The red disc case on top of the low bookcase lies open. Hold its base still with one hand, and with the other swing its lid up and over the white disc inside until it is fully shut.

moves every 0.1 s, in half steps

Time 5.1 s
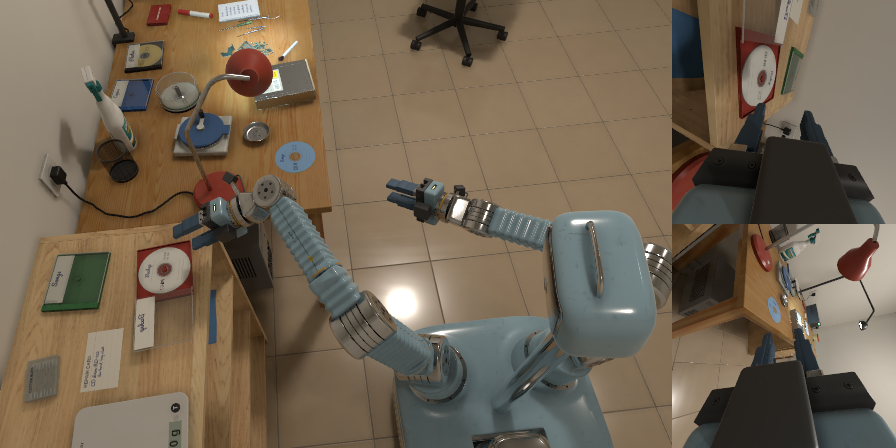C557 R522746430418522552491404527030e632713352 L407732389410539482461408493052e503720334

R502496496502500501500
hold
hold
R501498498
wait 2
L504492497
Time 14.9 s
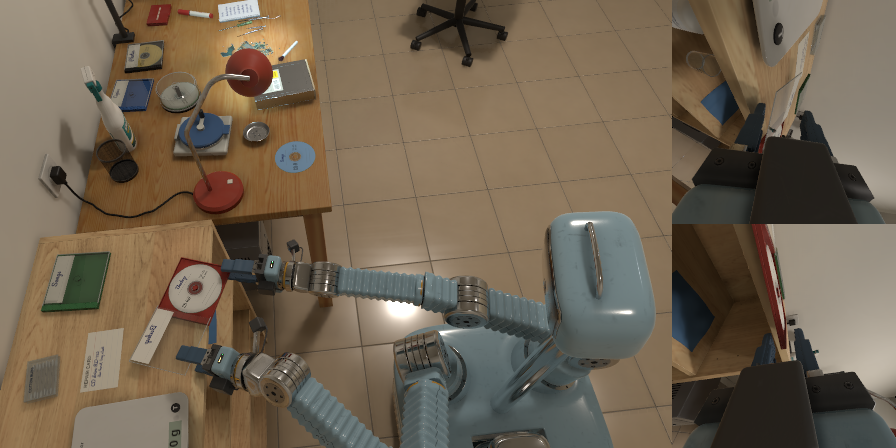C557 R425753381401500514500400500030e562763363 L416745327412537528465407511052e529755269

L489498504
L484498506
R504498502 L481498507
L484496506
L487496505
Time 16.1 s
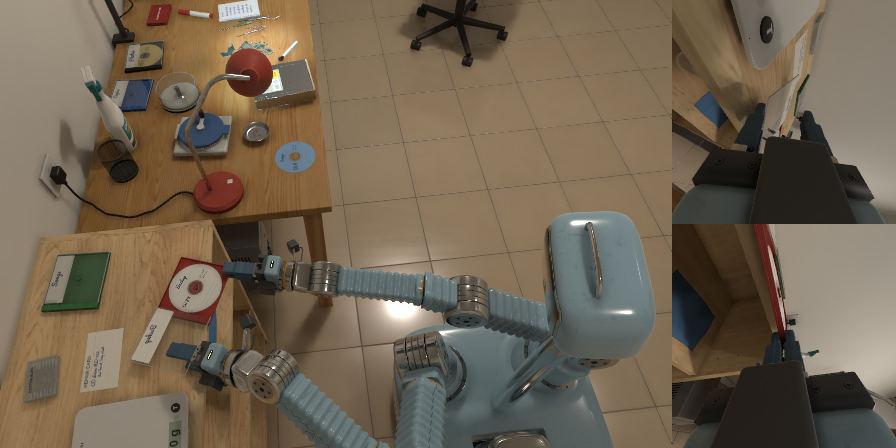C557 R425753381401501514499400500007e562763363 L411744329412537529466407514052e524753271

L501470512467520518500
L507464514460524523500
L512460521450530527500e478518494
L516456527441534532500e474520494
L518458533437534535500e475516497
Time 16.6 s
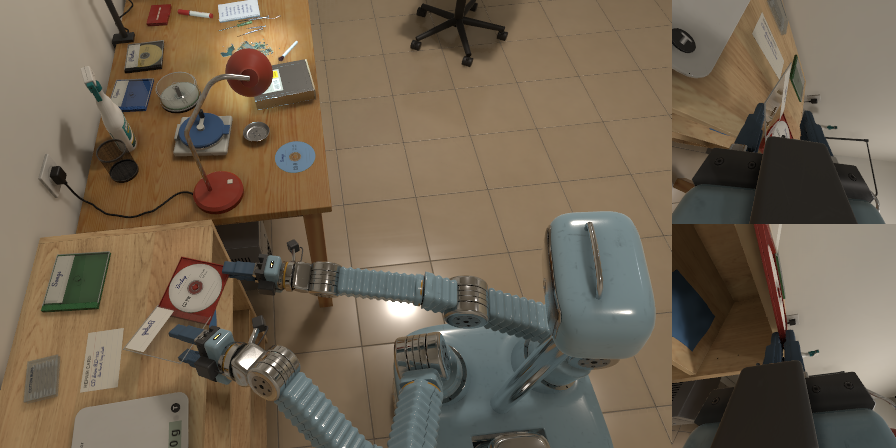C557 R425753381401501514499400500007e562763363 L412736333412531536493416554052e520756270

L521460536436534538500e476514500
L517466543435536540500
L513470548432536541500
L507476552432534541500
L506482554431534543500
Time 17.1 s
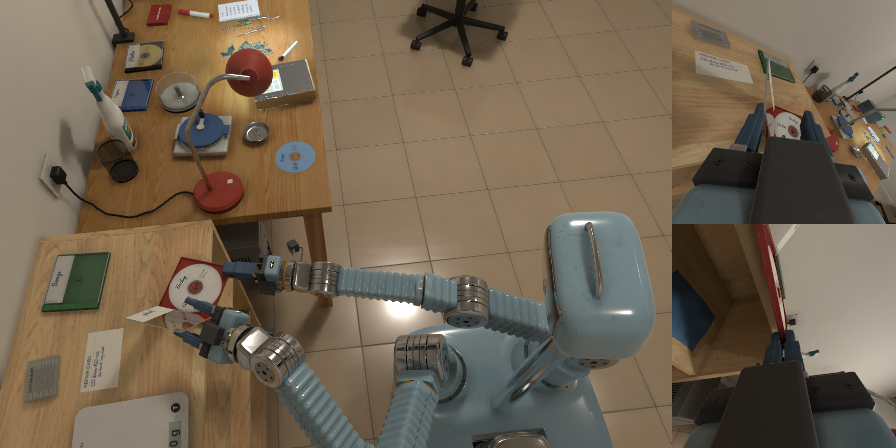C557 R425753381401501514499400500007e562763363 L416728345415525547537465586052e513758271

L505490555432534548500e456516508
L503498554432534548500e455520508
L504506553431534549500
L507512552432534552500
L512520545431534554500
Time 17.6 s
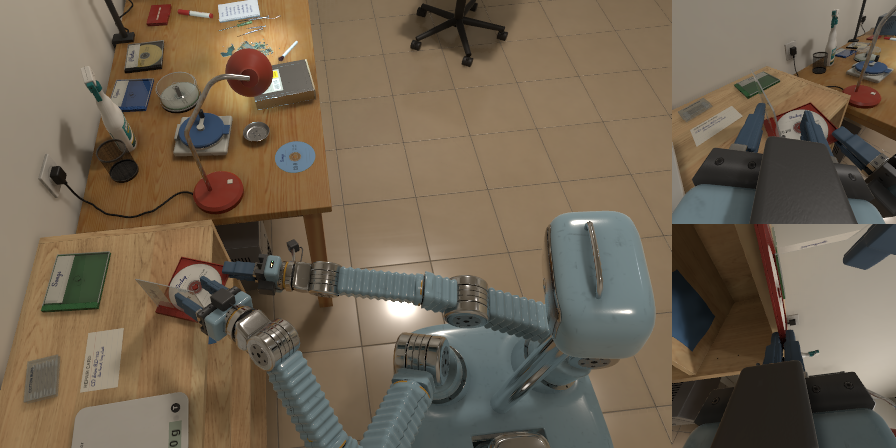C557 R425753381401501514499400500007e562763363 L416729358421521558561538569052e503762273

L516526541430534556500
L518528533434534557500e470542497
L519530526437534555500e470546497
L517532517444530549500e478544496
L516528512451526543500e484536497
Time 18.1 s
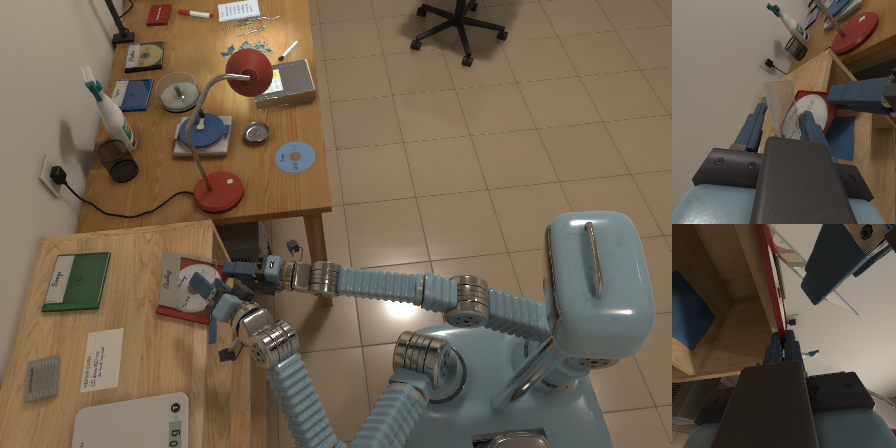C557 R425753381401501514499400500007e562763363 L420737366430521568541590515052e497772272

L514522509460522539500e486532498
L511518505468518531500e487528499
L508514502476514524500
L506508501483510518500
L508502497
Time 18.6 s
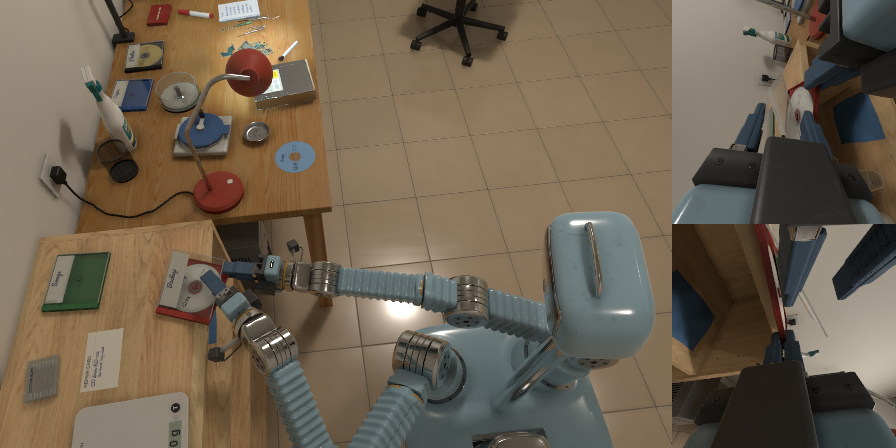C557 R425753381401501514499400500007e562763363 L423742368435522572516598485052e494778272

L510498493496502503500
L514498489
L515498487
L519496487
L519494487
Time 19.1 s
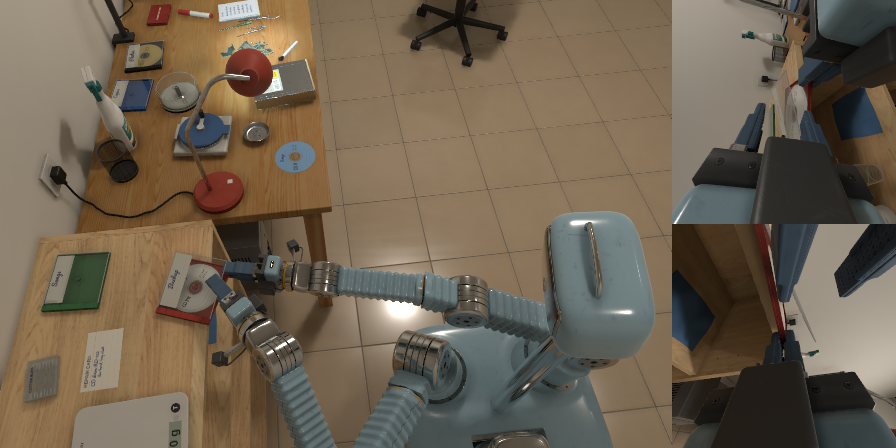C557 R425753381401501514499400500007e562763363 L426743365435522573515597484052e497779270

L517490488
L511486492
L495478502498498499500
L473474512495496496500
L437480526493494492500e459452541
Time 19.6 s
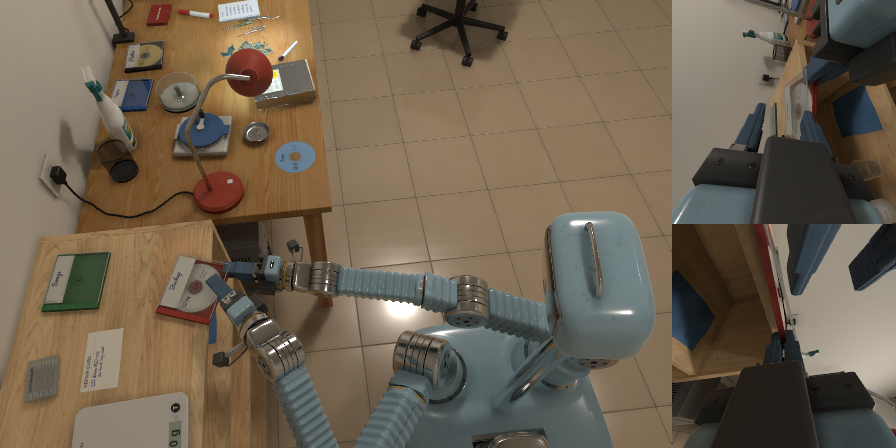C557 R425753381401501514499400500007e562763363 L425739365434524571517597482052e497776271

L410490537489490490500e448446555
L398500543489488490500e443444566
L405502542489488490500e449450567
L428504531493490492500
L454502518495494496500
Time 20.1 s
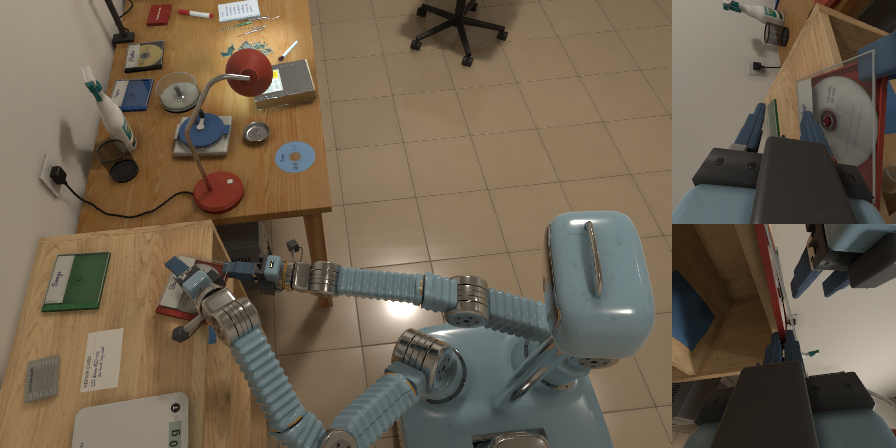C557 R425753381401500514500400500007e562763363 L403740374432536563527593475052e484763286

R504496497 L478500505
hold
hold
hold
R504498500499500502507 L502496501
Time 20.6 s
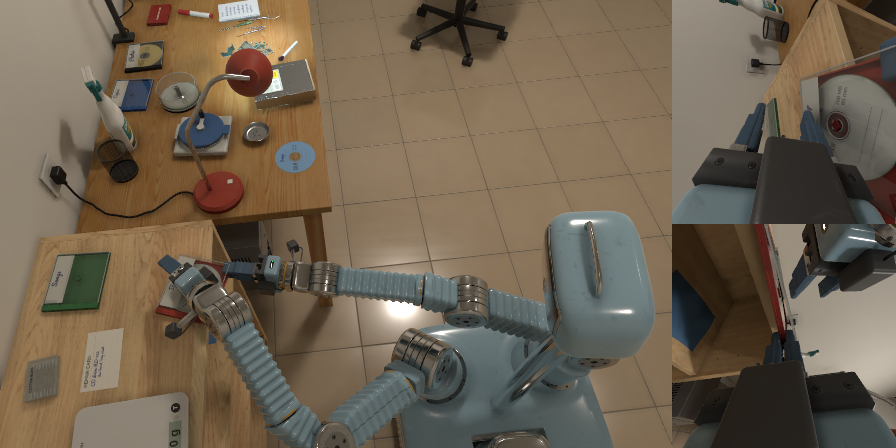C557 R425753381401501514499400500009e562763363 L399740375431537562528593475052e483762288

hold
hold
hold
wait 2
R505496498
R508496497
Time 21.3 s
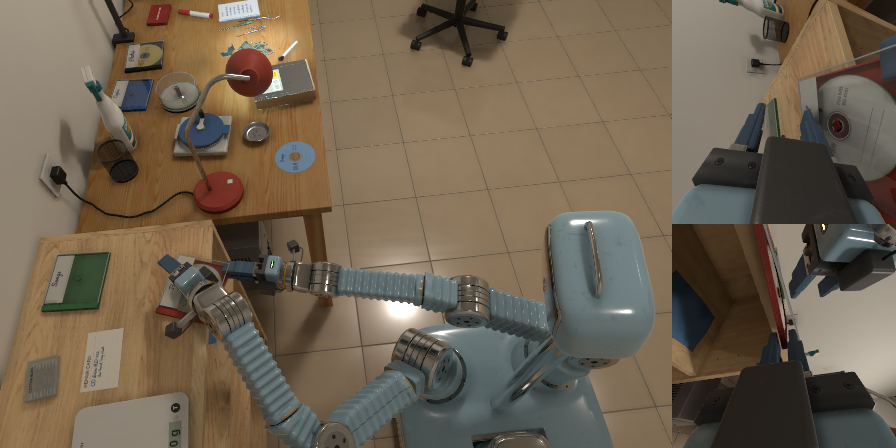C557 R425753381401500514500400501014e563762363 L399740375431537562528593475052e483762288

R515496496
R520498496
R524496496
R523500498
R519504498
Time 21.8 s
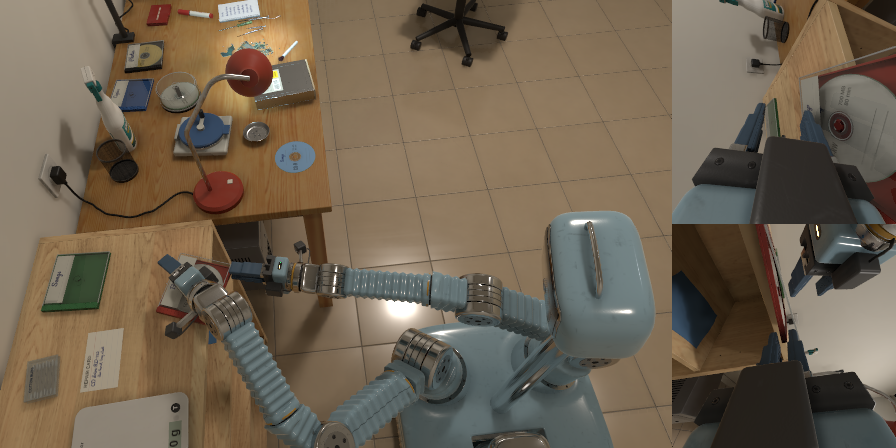C557 R430753380401500514500400500014e567753360 L399740375431537562528593475052e483762288

R512510499
R506512501
R500510500
R496504500
hold
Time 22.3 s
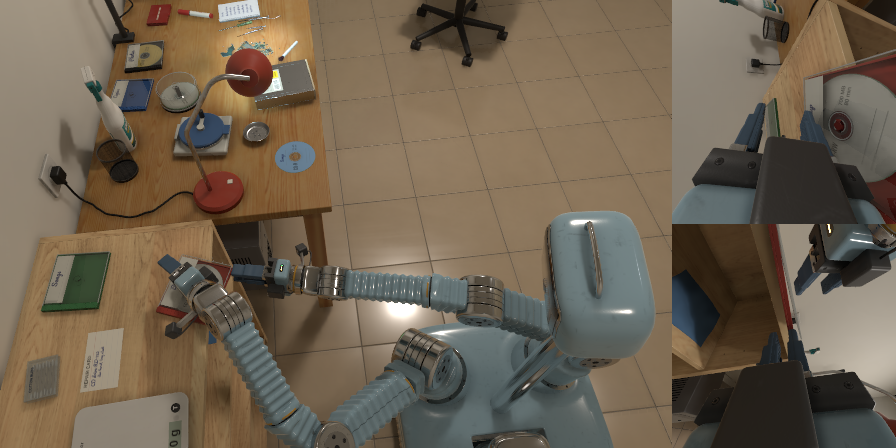C557 R430756381401500514500400500014e567753359 L399740375431537562528593475052e483762288

hold
L503496499
R503498499
hold
L503500499
R503500499 L503506499
L503512499
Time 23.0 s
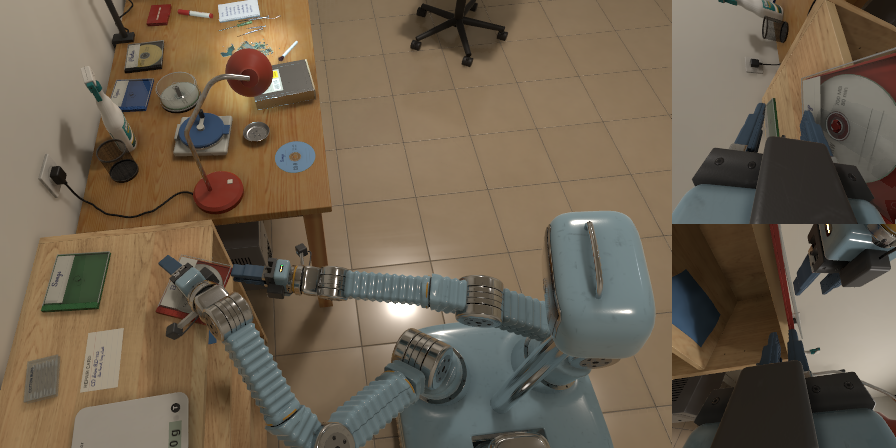C557 R430757381401500514500400500014e567753359 L400741375431537562528593475052e483762288

R500498500 L502514501
L502516501
R497498501 L502518501
L503520499
L500526500
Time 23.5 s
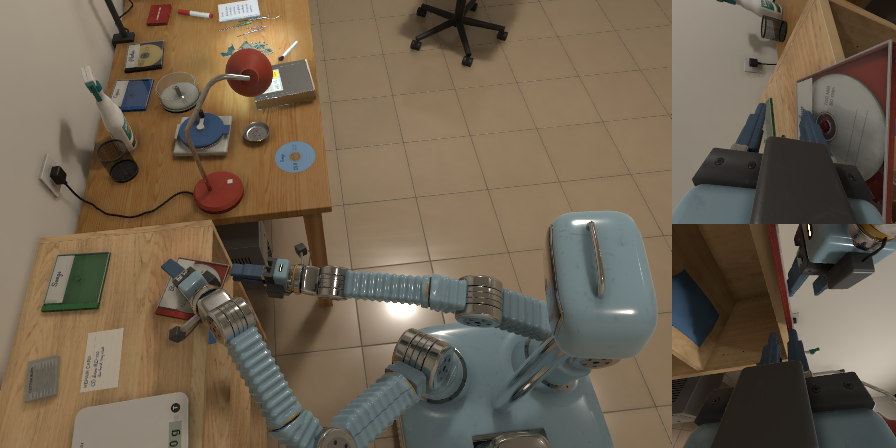C557 R429757381401500514500400500014e567754359 L400744375430535563526594476049e484764286

L502528501
L499532502
L499534502496500494500
L499536502
R500498500 L498532504
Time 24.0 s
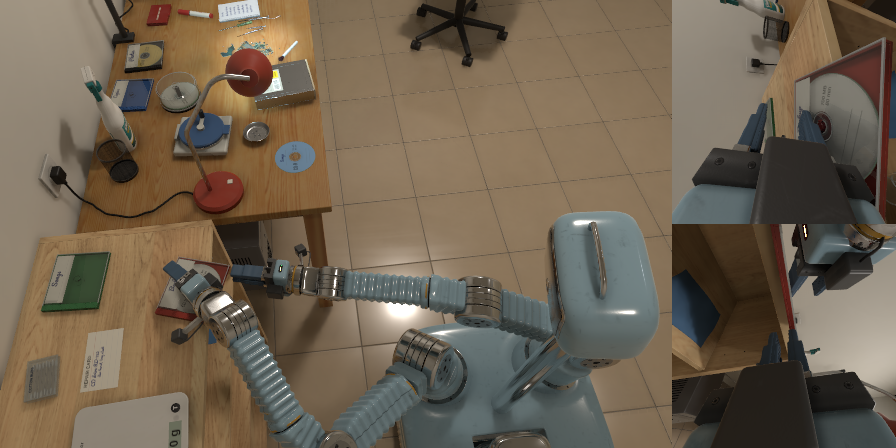C557 R429757381401500514500400500014e566755359 L400745375430533563524594478046e484766284

R504498500 L498522504
R509498500 L498512504
R513496500 L498502504e492494512
R513496500 L499500502e493496510
L499502502e495498506
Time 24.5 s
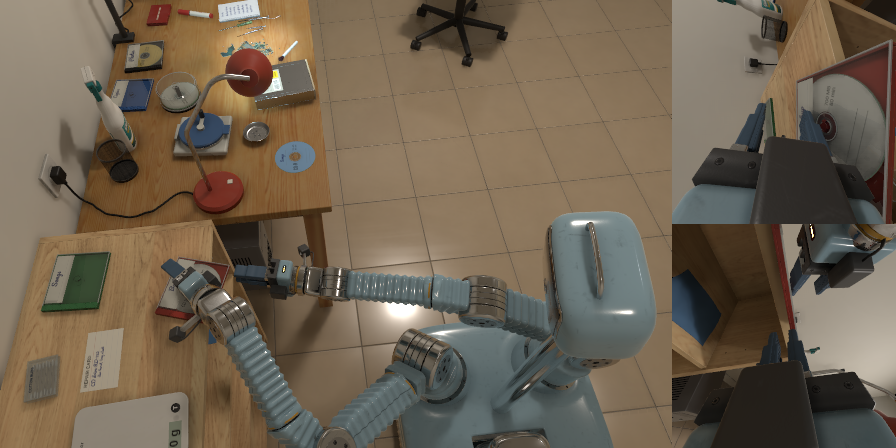C557 R431757380401500514500400500014e568752358 L400744375431536563527593476050e484765286

R504496500
hold
hold
R519498498500500500540 L492504503499496497500
R537498495500500500540 L483502508499490497500
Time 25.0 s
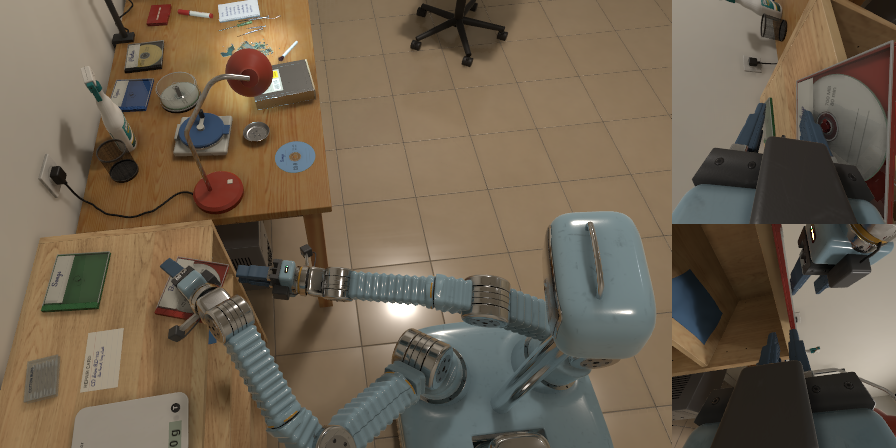C557 R434757380401500514500400500024e569750357 L399744375430537561528593476051e484764287

R555496495500500500540 L471502511498484499500
R563498496500500500540 L463504514498478499500
R574498497500500500540 L457504516498474499500
R580498500500500500534 L455504516498474499500
R581498500 L453504516498472499500e487466547
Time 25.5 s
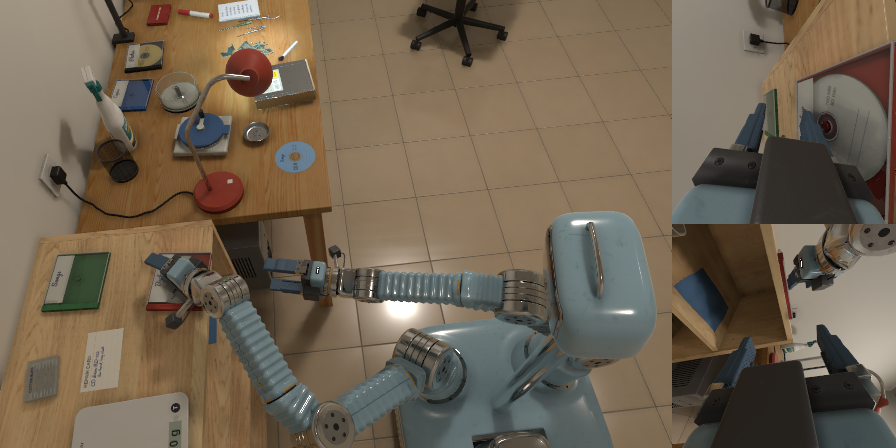C557 R452757379401499514501400501094e583734353 L389744379420537546532593481051e483754294

R582498505 L454504514500472500500e485468551
R581498507 L458504514500474500500
R580498508 L464504512500478500500
R571498509 L472504507498482499500
R564498510 L480502504499488497500
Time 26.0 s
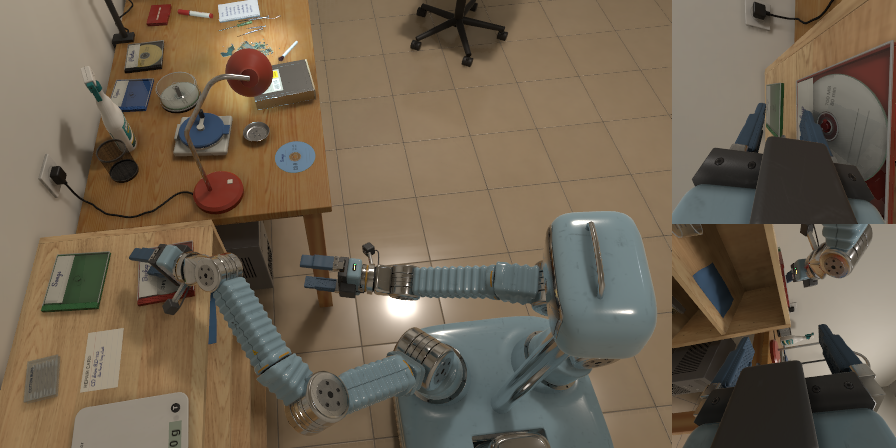C557 R472757381401500514501400501094e598723352 L380744382412537531535593488051e481747306

R551498508 L488492501501492498500
R540496508 L496480500
R530496507 L503466499
R522496504 L510458498
L508470497
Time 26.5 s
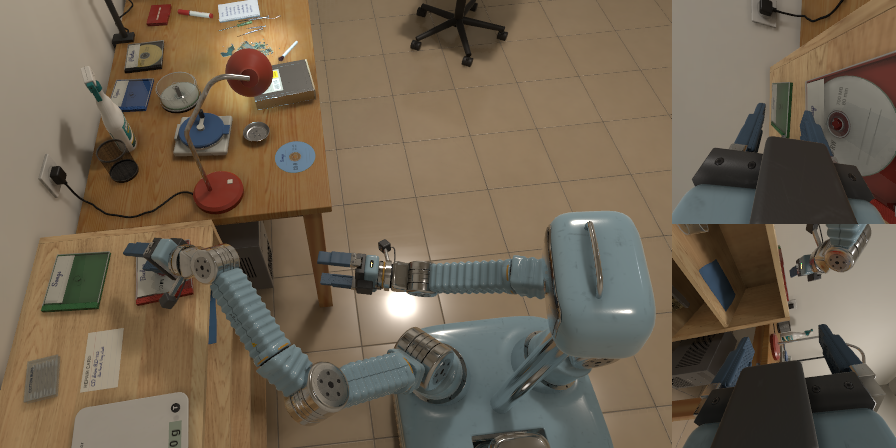C557 R480757383401500514500400501094e606720353 L380738382412538529536593489052e481744309

R504496500 L504486497
hold
L503496499
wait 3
L502496496
hold
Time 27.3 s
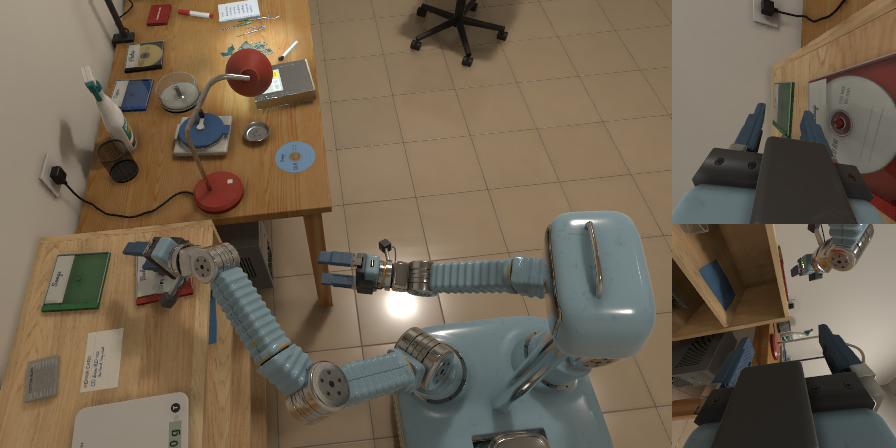C557 R480757383401500514500400501094e606719353 L380737382412538529536593489052e481744309

hold
hold
L515480496499500502540
L531462490499500502540e511494492
L557448482500500500537e521492479
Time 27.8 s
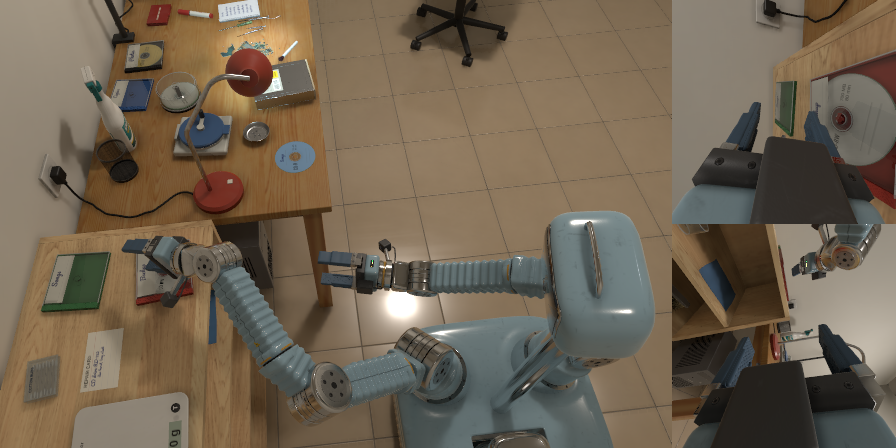C557 R480757383401500514500400501094e606719353 L383734381412537529535593488071e483743308

L574446475e530490468
L586448472e537490462
L586454472e535494463
L575466476
L562474480
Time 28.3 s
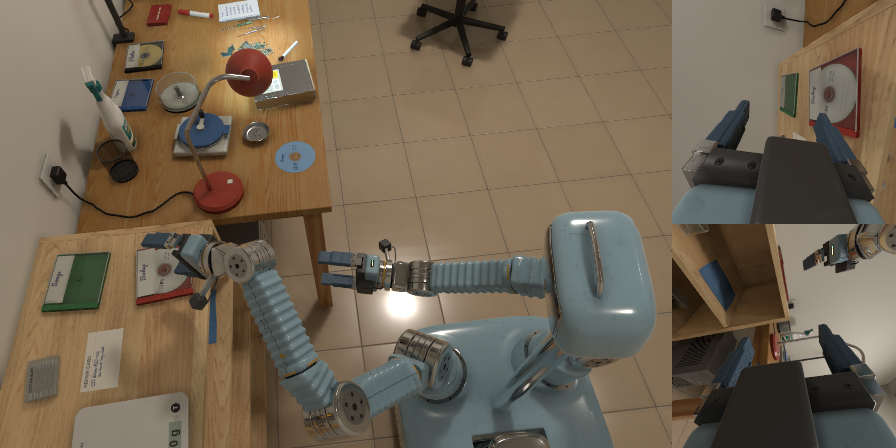C557 R480757383401500514500400500094e606719353 L402723374412537529535593489094e491741300

L543484487
L528490493
L513494495
hold
hold
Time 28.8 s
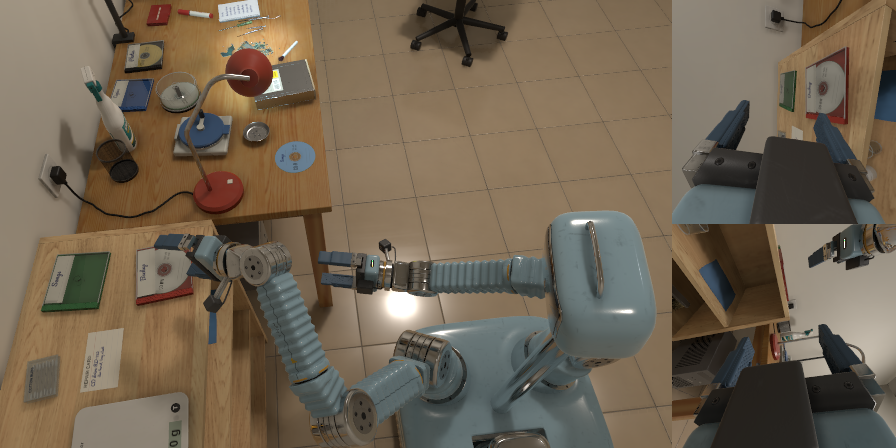C557 R480757383401500514500400500094e606719353 L408721372412537529536593489094e494741297

hold
hold
hold
hold
hold
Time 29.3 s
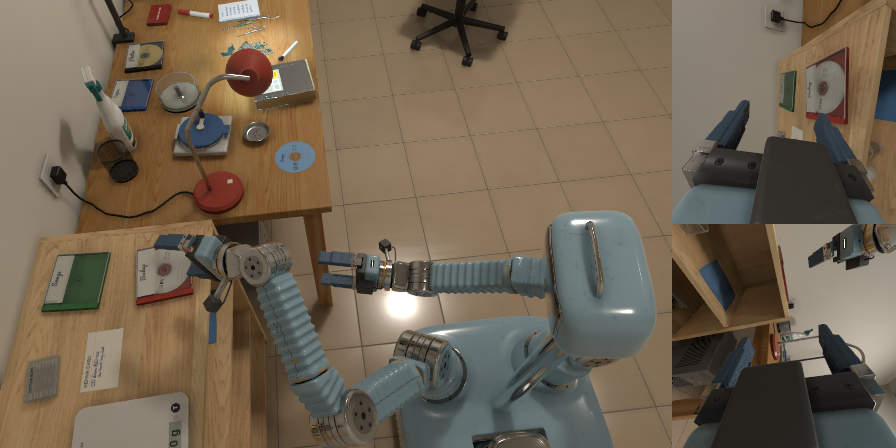C557 R480757383401500514500400500094e606719353 L408721373412538529536593489094e494741297

hold
